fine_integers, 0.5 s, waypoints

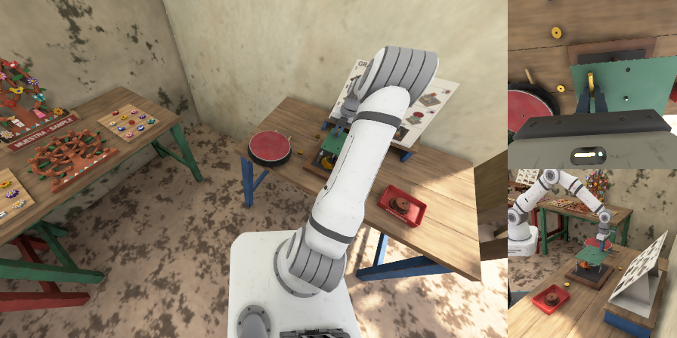R 599 -276 168, 0 0 -100, -60 -80 0, 8. Base. Camera -3 147 741, 58 -2 -81, -4 -100 0
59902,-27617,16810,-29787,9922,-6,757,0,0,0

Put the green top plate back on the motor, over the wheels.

59906,-27608,14011,-29842,9939,78,35,30,0,-1
